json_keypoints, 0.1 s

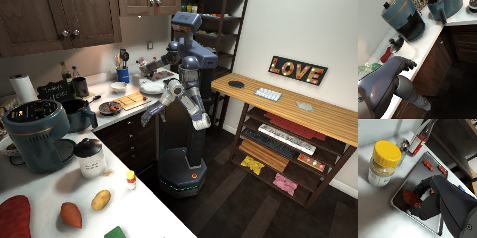R 226 -742 19, 0 0 -100, -80 -60 0, 30, tips 15 24 124, 24 70 125, 7 68 125, -9 40 60, -21 40 54. L 332 413 210, 0 0 -100, -100 0 0, 96, tips 15 12 123, 21 -106 124, 4 -106 125, -13 -107 122, -28 -104 102. Base. Camera 439 1274 818, -23 -79 -56, -97 25 5
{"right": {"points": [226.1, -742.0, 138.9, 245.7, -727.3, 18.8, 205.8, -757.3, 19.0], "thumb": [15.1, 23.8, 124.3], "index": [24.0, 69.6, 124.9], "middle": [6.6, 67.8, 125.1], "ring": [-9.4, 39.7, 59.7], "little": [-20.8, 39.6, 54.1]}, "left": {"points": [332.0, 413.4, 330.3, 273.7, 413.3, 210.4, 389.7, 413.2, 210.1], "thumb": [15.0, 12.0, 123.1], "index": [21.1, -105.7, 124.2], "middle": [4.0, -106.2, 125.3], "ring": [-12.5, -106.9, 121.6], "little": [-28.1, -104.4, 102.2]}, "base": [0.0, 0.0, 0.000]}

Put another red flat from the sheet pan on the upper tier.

{"right": {"points": [225.9, -742.9, 158.7, 239.2, -732.4, 38.6, 211.3, -753.7, 38.8], "thumb": [15.8, 32.9, 122.4], "index": [23.6, 65.7, 124.2], "middle": [6.4, 63.6, 123.8], "ring": [-9.5, 39.8, 58.1], "little": [-20.5, 39.5, 53.3]}, "left": {"points": [331.9, 412.4, 330.6, 273.7, 412.4, 210.6, 389.7, 412.4, 210.5]}}
